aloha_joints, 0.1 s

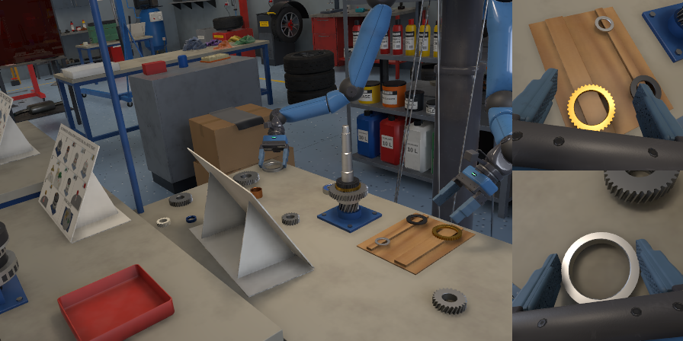R joints 55 13 66 51 -79 84, 469 -478 24, 66 38 -64, 50 -87 0, 87. L joints 25 10 81 47 -72 108, 593 282 90, 59 -50 -64, -64 -77 1, 90. Torso joints 706. Base. Camera 1689 749 695, -63 -68 -37, -70 70 -11
[0.435, 0.183, 1.419, 0.820, -1.264, 1.890, 0.96, 0.965, 0.232, 1.145, 0.889, -1.386, 1.472, 0.92, 0.706, 0.000, 0.000, 0.000]

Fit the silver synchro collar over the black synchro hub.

[0.436, 0.183, 1.419, 0.821, -1.264, 1.889, 0.96, 0.963, 0.211, 1.240, 0.881, -1.431, 1.531, 0.80, 0.707, 0.000, 0.000, 0.000]
